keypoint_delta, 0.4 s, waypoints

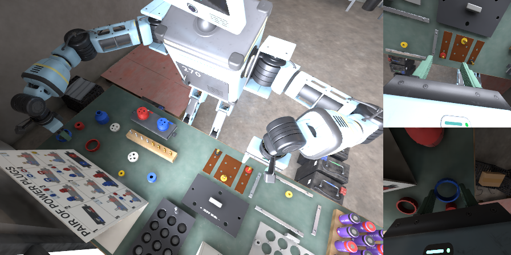R -552 720 404, 0 100 0, -85 0 52, 57. L 235 580 219, -1 100 1, -86 -1 51, 68. Base. Camera 754, 3 85 53, 100 -3 0

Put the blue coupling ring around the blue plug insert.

R567425509492500506510500496 L500500500 B500500500
